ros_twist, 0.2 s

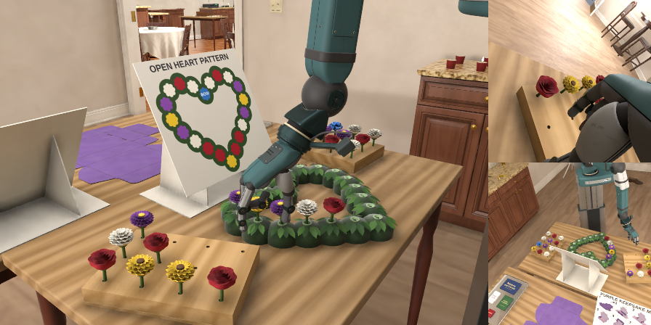R 518 242 140, 0 0 -100, 90 44 0, 43, tips 15 7 124, 15 86 126, 7 43 74. Camera 490 875 506, 9 -92 -38, -100 -9 -1

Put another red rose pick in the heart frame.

twist: {linear: {x: 0.136, y: 0.175, z: -0.008}, angular: {x: -0.03, y: -0.04, z: 0.18}}
gripper: {position: 0.043}
thumb: {thumb_x: 0.000, thumb_y: 0.000, thumb_z: 0.000}
index: {index_x: 0.000, index_y: 0.000, index_z: 0.000}
middle: {middle_x: 0.000, middle_y: 0.000, middle_z: 0.000}
